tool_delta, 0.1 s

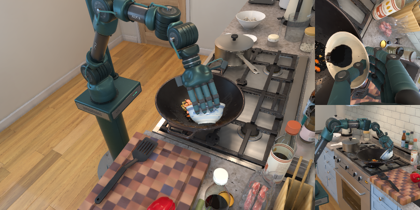R 111 540 576, 26 84 -47, 1 -49 -87, 0, tips 0 -8 144, 35 2 144, 12 7 147, -12 7 146, -35 -2 144. Camera 1655, -7 66 75, 99 10 0

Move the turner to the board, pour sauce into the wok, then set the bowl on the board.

R501499499498500499500t500522487i500497499m500489496r500488495l500495498
